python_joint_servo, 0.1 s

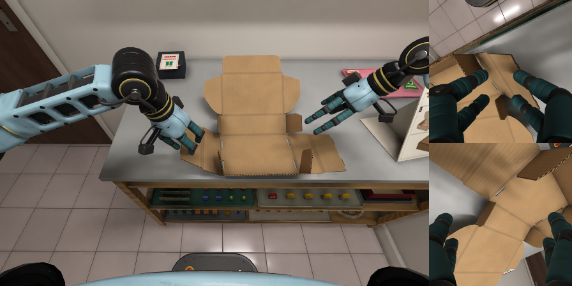R joints 56 70 -48 97 -80 82 66, 502 -304 949, 16 43 -89, -74 65 18, 112, tips 19 -66 131, 19 66 131, -19 66 131, -19 -66 131. L joints 77 45 -73 123 -96 86 139, 406 75 945, 10 -25 -96, 45 87 -18, 29, tips 18 23 131, 19 -22 131, -19 -23 131, -19 23 131. Torso joints 652. Base. Head 1 55. Camera 126 0 1342, 58 1 -82, 1 -100 0
right.servo_j([0.981, 1.216, -0.836, 1.691, -1.397, 1.431, 1.159])
right.gripper.move(0.112)
right.move_thumb(0.019, -0.066, 0.131)
right.move_index(0.019, 0.066, 0.131)
right.move_middle(-0.019, 0.066, 0.131)
right.move_ring(-0.019, -0.066, 0.131)
left.servo_j([1.341, 0.791, -1.271, 2.140, -1.677, 1.500, 2.424])
left.gripper.move(0.029)
left.move_thumb(0.018, 0.023, 0.131)
left.move_index(0.019, -0.022, 0.131)
left.move_middle(-0.019, -0.023, 0.131)
left.move_ring(-0.019, 0.023, 0.131)
torso.move(0.652)
base.move(0.000, 0.000, 0.000)
head.move(0.010, 0.954)

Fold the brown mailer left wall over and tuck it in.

right.servo_j([1.106, 1.085, -0.922, 1.718, -1.631, 1.581, 1.682])
right.move_thumb(0.019, -0.067, 0.131)
left.servo_j([1.453, 0.510, -1.403, 2.202, -1.853, 1.648, 2.393])
left.gripper.move(0.030)
left.move_index(0.019, -0.023, 0.131)
left.move_middle(-0.019, -0.022, 0.131)
left.move_ring(-0.019, 0.023, 0.132)
